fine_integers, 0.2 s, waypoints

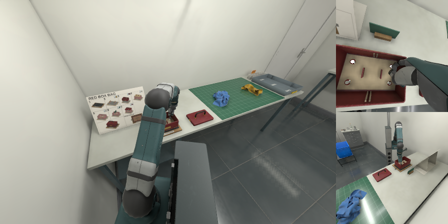R 8 -546 94, 5 59 -80, -7 -80 -59, 0, tips 33 78 95, 29 109 122, 5 41 64. Base. Head -83 41. Camera -50 90 723, 9 -75 -66, -99 -12 0
832,-54643,9429,-25033,1052,-343,0,3261,7784,9481,2866,10928,12162,505,4056,6403,0,0,0,-14476,7193

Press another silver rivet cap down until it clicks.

905,-54428,8927,-24948,1051,-352,0,3338,7747,9472,2864,11016,12132,508,4059,6393,11,0,6,-14474,7193
